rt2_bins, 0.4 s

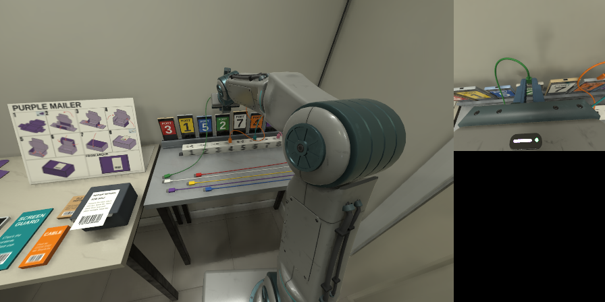R 669 143 199, 78 11 -62, 13 -99 -1, 11. Head -2 38. Camera 10 147 464, 79 -3 -61, -3 -100 0

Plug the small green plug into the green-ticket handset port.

0 129 128 127 128 128 128 255 128 128
